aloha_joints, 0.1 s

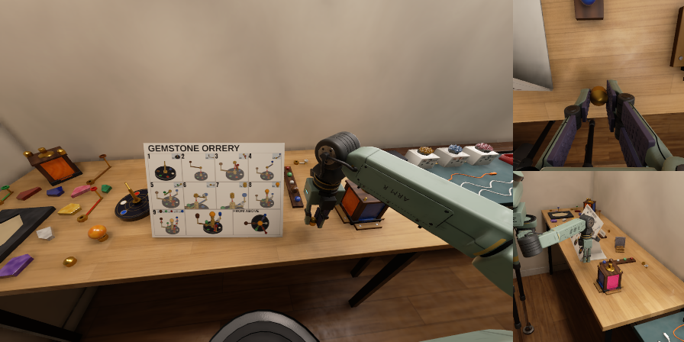R joints 86 104 -76 125 -70 93 34, 579 -132 75, 1 0 -100, 12 -99 0, 22. Torso joints 593. Base. Camera 242 9 515, 78 8 -62, 10 -99 0
[1.500, 1.823, -1.323, 2.176, -1.227, 1.618, 0.594, 0.18, 0.593, 0.000, 0.000, 0.000]

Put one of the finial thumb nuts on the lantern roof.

[1.481, 1.849, -1.268, 2.035, -1.183, 1.705, 0.401, 0.13, 0.593, 0.000, 0.000, 0.000]
